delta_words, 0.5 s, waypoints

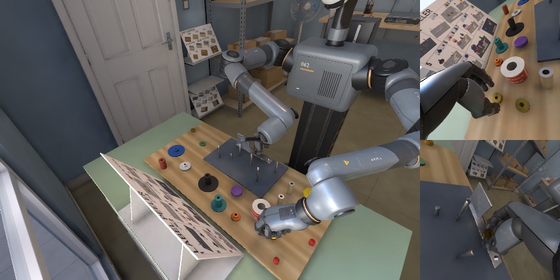R 166 619 652, -1 100 0, 11 0 99, 18, tips 17 30 123, 25 65 124, 6 65 124, -13 41 65. L 150 607 305, 0 100 1, 99 0 -12, 38, tips 17 -20 124, 26 -74 125, 6 -75 125, -13 -40 67. Base. Camera 662, -4 64 77, 100 6 0

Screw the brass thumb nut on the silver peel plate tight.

R away 2 cw 47 close 15t503523492i499487496m500489496r500500494 L left 1 close 1t500500500i500500500m500501500r500500499 B500500500
